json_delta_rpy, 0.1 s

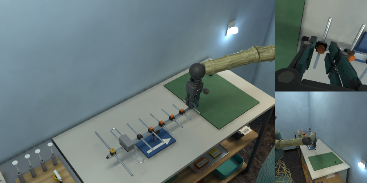R 710 -228 955, 1 0 -100, 19 98 0, 30. Base. Camera 51 966 2231, 50 -55 -67, -74 -67 0

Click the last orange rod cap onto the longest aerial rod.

{"arm": {"position": {"x": 0.1, "y": -0.3, "z": 8.1}}}
